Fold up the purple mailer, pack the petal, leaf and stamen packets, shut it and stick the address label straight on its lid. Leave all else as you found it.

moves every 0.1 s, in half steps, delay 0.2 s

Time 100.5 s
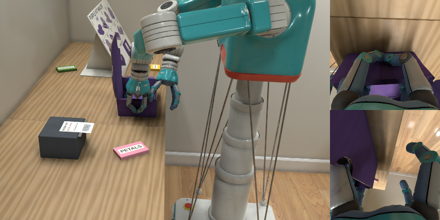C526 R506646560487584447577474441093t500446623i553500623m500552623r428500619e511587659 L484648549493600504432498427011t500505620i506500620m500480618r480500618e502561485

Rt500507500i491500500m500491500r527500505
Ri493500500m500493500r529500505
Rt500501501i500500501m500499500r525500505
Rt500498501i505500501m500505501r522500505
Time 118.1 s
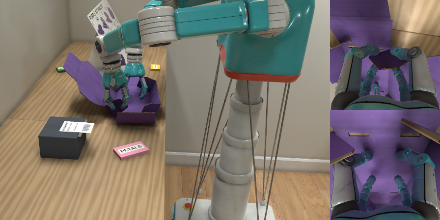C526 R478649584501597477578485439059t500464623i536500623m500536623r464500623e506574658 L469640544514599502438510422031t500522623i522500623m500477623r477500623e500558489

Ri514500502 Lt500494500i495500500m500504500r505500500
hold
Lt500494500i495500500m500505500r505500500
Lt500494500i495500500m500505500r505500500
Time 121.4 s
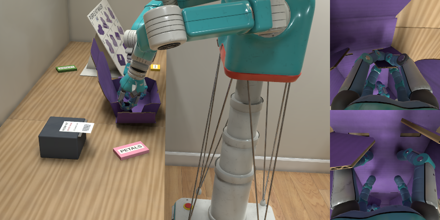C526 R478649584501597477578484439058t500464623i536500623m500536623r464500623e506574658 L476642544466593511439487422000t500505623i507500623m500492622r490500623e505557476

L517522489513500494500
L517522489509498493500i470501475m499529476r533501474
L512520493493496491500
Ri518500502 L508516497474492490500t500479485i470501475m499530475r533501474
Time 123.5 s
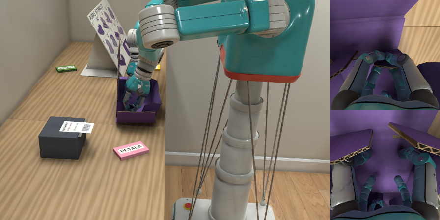C526 R481649586501597476574484434062t500461624i541500624m500536623r464500623e506573663 L478645546468595496437475427000t500506623i507500623m500492622r491500623e501558487

R511510514500506500500t500509498i486500497m500490498r510500498 L503510510500506497500i470502475m499529475r530502476
R509506511497506500500t500505499i490500498m500495499r505500499 L504510512500508497500i470502475m499529475r530502476
R509502508497506500500t500501500i497500500m500501501r499500501 L504510512i470502475m499529475r529502476
Rt500493502i507500502m500509502r491500502 L505510509499506496500i470502475m499529476r529502477
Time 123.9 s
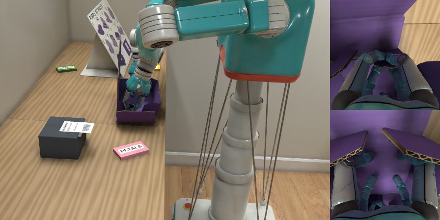C526 R483650588500597477571484432046t500469622i531500622m500528621r472500621e507573665 L478645547468595497435475429001t500506623i507500623m500492622r492500623e501558487

Rt500492502 Li470502475m499529476r529502477
R502500503499502498500t500491502 Li470502475m499529475r529502477
R501502504t500491501i506500501 Li470502475m499529475r529502477
R500500503t500501501i497500501m500496500r504500500 Li470502475m499529475r529502477
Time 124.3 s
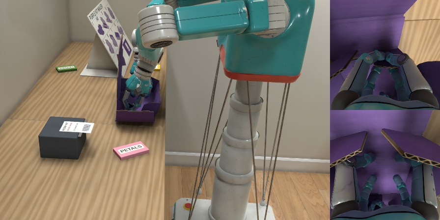C526 R484650588499597476570484431054t500468623i533500623m500535623r465500623e507573666 L478645548468595497433475430000t500506623i507500623m500492622r492500623e501558488

R499482493507500499500t500503500 Li470502475m499529475r529502477
R497456480514496502500t500504500i495500500m500495500r505500500 Li470502475m499529475r529502477
R494426464522494503500t500505500i494500500m500495500r505500500 Li470502475m499529475r529503477
R494414467525496503500t500505500m500495500r505500500 Li470502475m499529475r529503477
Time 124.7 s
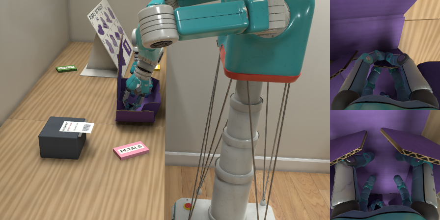C526 R484647587499598480570486430051t500468623i532500624m500533623r467500623e505570662 L478645548468595497433475430001t500506623i507500623m500492622r492500623e500558488

R496428511506512501500t500501500i498500500m500498500r501500500 Li470503475m499529475r529503477
R498452562480530500500t500509497i486500495m500486496r514500496 Li470503475m499529475r529503477
R498472598463542498500t500501500i499500500m500498500r502500500e529496650 Li470503475m499529475r529503478
R500486604454546493500t500505499i492500498m500493498r508500498e553510664 Li470503475m499529475r529503478
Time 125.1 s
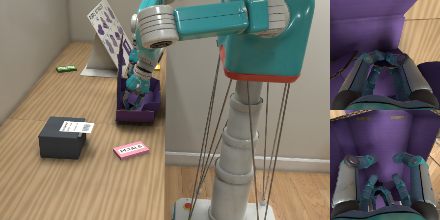C526 R483632586497599488567493426042t500472623i527500623m500528623r472500623e504561664 L478645548468595498433476430000t500506623i507500623m500492622r492500623e500558488

R505500590448550485500t500497502i506500502m500504502r496500502 Li470503475m499529475r529503478
R507510573443556479500t500498501 Li470503475r529503478
R509518547441558473500 Li470503475r529503478
R509522521442556469500 Li470503475r529503478
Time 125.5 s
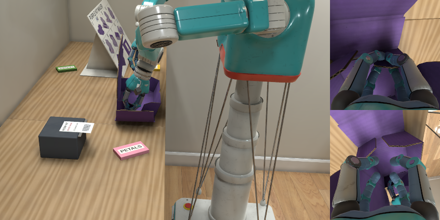C526 R483629606494589455536460416034t500475623i522500622m500523622r477500622e519566697 L478645548468595497433475430000t500506623i507500623m500492622r492500623e500558488

R507520509452544471500i501500500r499500500 Li470503475r528503478
R505514506466530479500m500501500 Li470503475r529503478
R502508503481514489500 Li470503475r528503478
R500502500495504497500 Li470503475r528503478
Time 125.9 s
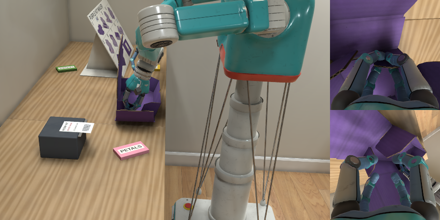C526 R484633611488568427495426433038t500474623i526500623m500526623r474500623e532578707 L478645548468595497433475430000t500506623i507500623m500492622r492500623e500558488

Li470503474r528503478
Li470503474r528503478
Li470503474r528503478
Li470503474r528503478
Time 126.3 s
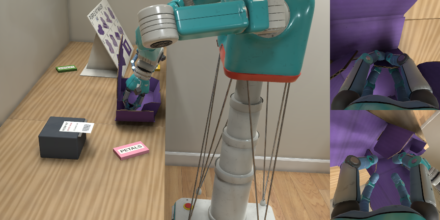C526 R484634611487564424490423437039t500474623i526500623m500526623r474500623e532579707 L478645548468595497433475430000t500506623i507500623m500492622r492500623e500558488

R503498500 Li470503475r528504479
R504498502 Li470503475r528504479
Li470503475r528504479
Li470503475r528504479
Li470503475r528504479
Li470503475r528504479
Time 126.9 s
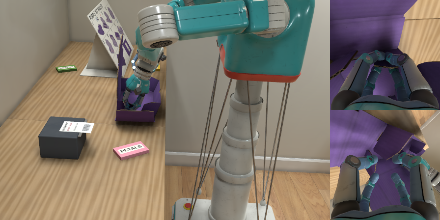C526 R485634611487564425490423436039t500474623i526500623m500526623r474500623e533579708 L478645548468595497433475430000t500506623i507500623m500492622r492500623e500558488

Rt500485500i510500500m500509500r491500500 Lt500476482i470504474r528504479
Ri514500502m500510501r486500502 Li470504474r528504479
Ri514500502m500510501r486500502 Li470504474r528504479
Ri514500501m500510500r486500501 Li470504474r528504479
Ri514500500m500510499r486500500 Li470504474r528504479
Ri514500500m500509499r486500500 Li470504474r528504479
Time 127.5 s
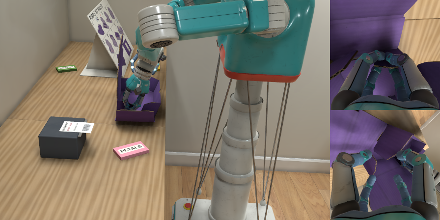C526 R485634611487564425490423436063t500460623i539500625m500536624r461500625e533579708 L478645548468595497433475430000t500506623i507500623m500492622r492500623e500558488

Ri514500499m500508499r486500499 Li470504474r528504479
Ri514500498r486500498 Li470504474r528504479
Ri514500497m500503500r486500497 Li470504474r528504479
Ri514500496r486500496 Li470504474r527504479
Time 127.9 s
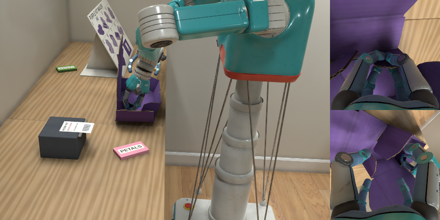C526 R485634611487564425490423436074t500459623i556500625m500546623r445500625e533579708 L478645548468595497433475430000t500506623i507500623m500492622r492500623e500558488

Ri512500497r486500496 Li470504474r527504479
Ri509500497r488500496 Li470504474r527504480
Ri507500498r491500497 Li470504474r527504480
R503504495499502498500i506500498r493500497 Li470504474r527504480
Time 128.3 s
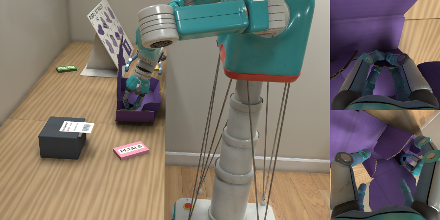C526 R485634611487564425490423436076t500459623i571500621m500548623r428500621e533579708 L478645548468595497433475430000t500506623i507500623m500492622r492500623e500558488

R508518481499506498500r494500498 Li470504474r527504480
R509528470500506500500i504500499r495500498 Li470504474r527504480
R504530463i504500499r496500499 Li470504474r527504480
R497528464i504500499r496500498 Li470504474r527504480
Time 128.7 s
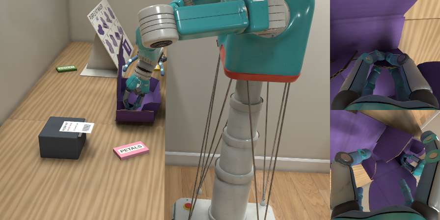C526 R486637608486564425488423437076t500459623i578500619m500548623r419500618e531581705 L478645548468595497433475430000t500506623i507500623m500492622r492500623e500558488

R485518471500498500500i505500498r496500498 Li470504474r527505480
R472510481500496500500i504500498r495500498 Li470504474r527505480
R465502487500496500500r496500498 Li470504474r527505481
R465500492500492500500i501500499 Li470504474r527505481
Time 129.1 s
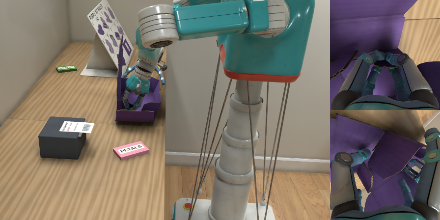C526 R484642602486564425488423437076t500459623i584500617m500548623r414500616e528586699 L478645548468595497433475430000t500506623i507500623m500492622r492500623e500558488

R478500494500486500500i497500502 Li470504474r527505481
R491502495501484502500i493500505 Li470504474r527505481
R495504497501482502500 Li470504474r527505481
R496502498500482503500 Li470504474r527505481
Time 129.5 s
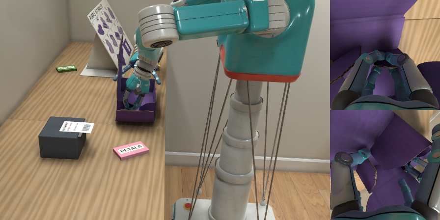C526 R479643600493564424492423436076t500458623i590500613m500548623r411500614e525588694 L478645548468595497433475430000t500506623i507500623m500492622r492500623e500558488

R496502495498482501500i492500506 Li470504474r527505481
R498500494498486501500t500501500i492500505 Li470504474m501529476r527505481
R499498496498492501500i492500505 Li470504474r527505481
Ri497500501 Li470504474r526505481
